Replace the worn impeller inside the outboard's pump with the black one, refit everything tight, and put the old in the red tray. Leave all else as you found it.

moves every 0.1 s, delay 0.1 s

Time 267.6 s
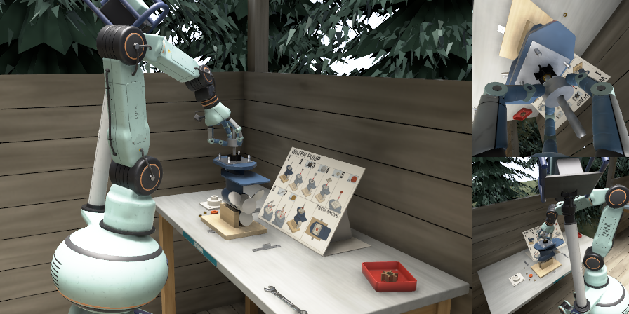C512 R491577667541589520580455539044t500483633i533518648m469516648e420495584

R500518500
R500512500
R499509500
R499509500
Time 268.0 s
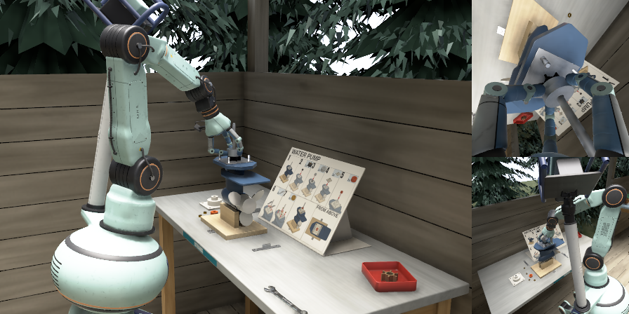C512 R491585667541589520580455539044t500483633i533518648m469516648e422494587

R500510500
R500510500
R500506500
hold
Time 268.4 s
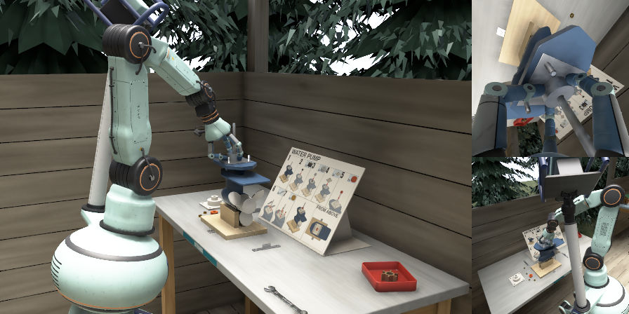C512 R491589667541589520580455539044t500483633i532518648m469516648e423494588

hold
Ri507504501m493504501
hold
Ri507504501m493504501
Ri505503500m494503500
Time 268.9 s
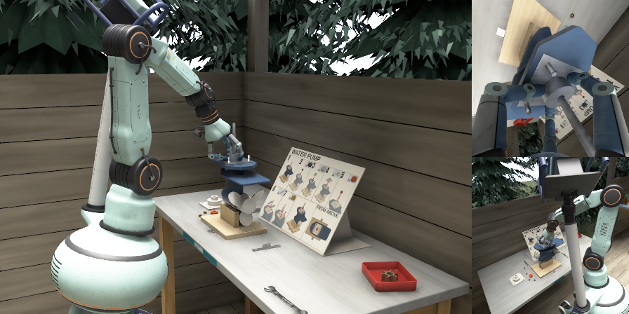C512 R491589667541589520580455539050t500483633i537520649m465519649e423494589

Ri504502499
Rm496502499
hold
hold
